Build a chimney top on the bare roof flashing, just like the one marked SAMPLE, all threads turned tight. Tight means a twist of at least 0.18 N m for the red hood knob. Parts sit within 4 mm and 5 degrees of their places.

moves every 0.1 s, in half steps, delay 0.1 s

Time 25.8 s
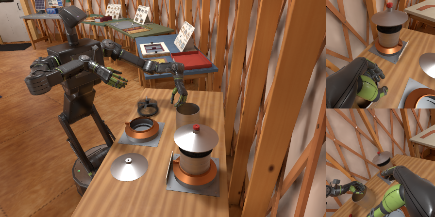C532 R439625542580548536538505408096t515488623i521606624m504606625r487607622l472604602e356603484 L513675551454586476432484572019t515470624i521437625m504437625r488436621l472434609e471648636

L553484515493466510500
L553484515493464510500
L553486515491464508500
L553490515491464508500
L555492517490464507500
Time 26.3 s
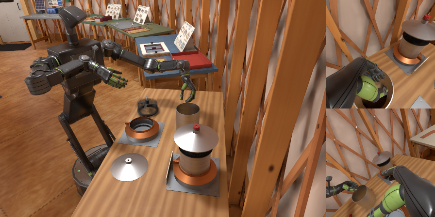C532 R439625542580548536538505408096t515488623i521606624m504606625r487607622l472604602e356603484 L528672554457580457415481550019t515470624i521437625m504437625r488436621l472434609e472647636

L552496517490464507500
L551500515490464507500
L548508515489464505500
L544516514490464504500
L537526512490466504500
